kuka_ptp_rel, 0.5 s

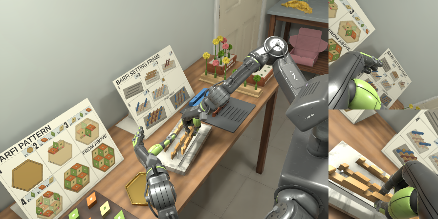R joints -48 146 58 117 80 -62 83, 474 -114 108, 0 -1 -100, 100 2 0, 0, tips 15 36 125, 16 56 125, 6 45 63, -10 42 56, -22 41 51. L joints 40 34 -2 120 76 -58 91, 483 132 292, 8 -99 11, -99 -7 9, 96, tips 15 12 123, 21 -106 124, 4 -106 125, -13 -107 122, -28 -104 102. Torso joints 274. Base. Camera 68 756 932, 42 -69 -59, -88 -48 -7

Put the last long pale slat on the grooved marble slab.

R: PTP_REL {A1 -9.13, A2 0.87, A3 3.13, A4 1.03, A5 -8.92, A6 -2.60, A7 5.64}
L: PTP_REL {A1 -0.17, A2 0.05, A3 0.13, A4 0.10, A5 0.09, A6 0.04, A7 -0.07}
